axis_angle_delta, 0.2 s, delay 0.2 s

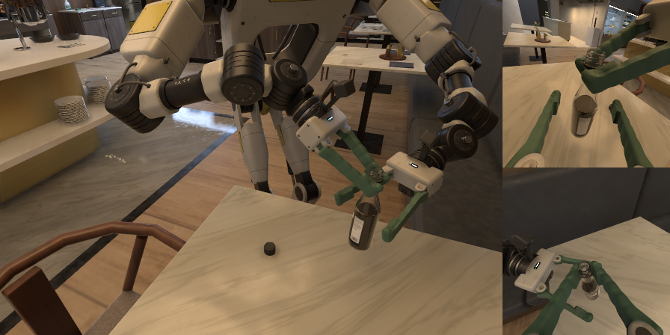R 674 -126 226, 71 41 -57, 50 -86 0, 20. L 670 -133 152, 16 -93 -34, -99 -17 0, 104. Camera 999 -478 538, -79 28 -54, 35 94 -2

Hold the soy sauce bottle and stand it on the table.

right position: 0.0 0.0 0.0; gripper: 0.0
left position: 0.0 0.0 0.0; gripper: 6.4
